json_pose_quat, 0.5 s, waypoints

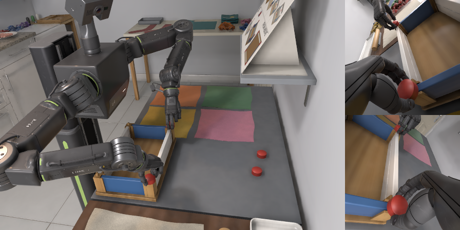R 332 -309 95, -2 2 -100, 42 91 1, 30, tips 10 15 105, 20 56 106, 5 58 105, -8 35 51, -18 34 46. L 330 -3 94, 1 -3 -100, -23 97 -3, 29, tips 10 -17 105, 21 -59 106, 5 -58 105, -9 -35 51, -18 -33 47. Base. Camera 581 -908 713, -22 82 -52, 97 21 -7
{"right": {"position": [0.332, -0.309, 0.095], "rotation": [0.013, -0.213, -0.977, -0.006], "gripper": 0.030, "thumb": [0.010, 0.015, 0.105], "index": [0.020, 0.056, 0.106], "middle": [0.005, 0.058, 0.105], "ring": [-0.008, 0.035, 0.051], "little": [-0.018, 0.034, 0.046]}, "left": {"position": [0.330, -0.003, 0.094], "rotation": [0.003, -0.116, 0.993, -0.015], "gripper": 0.029, "thumb": [0.010, -0.017, 0.105], "index": [0.021, -0.059, 0.106], "middle": [0.005, -0.058, 0.105], "ring": [-0.009, -0.035, 0.051], "little": [-0.018, -0.033, 0.047]}, "base": [0.000, 0.000, 0.000]}

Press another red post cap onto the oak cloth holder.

{"right": {"position": [0.333, -0.309, 0.096], "gripper": 0.036, "thumb": [0.010, 0.012, 0.105], "index": [0.020, 0.059, 0.106], "middle": [0.005, 0.061, 0.105], "ring": [-0.008, 0.035, 0.052]}, "left": {"position": [0.330, -0.003, 0.095], "rotation": [0.003, -0.117, 0.993, -0.016], "gripper": 0.035, "thumb": [0.010, -0.014, 0.105], "index": [0.021, -0.061, 0.106], "middle": [0.005, -0.061, 0.105], "little": [-0.017, -0.033, 0.047]}}
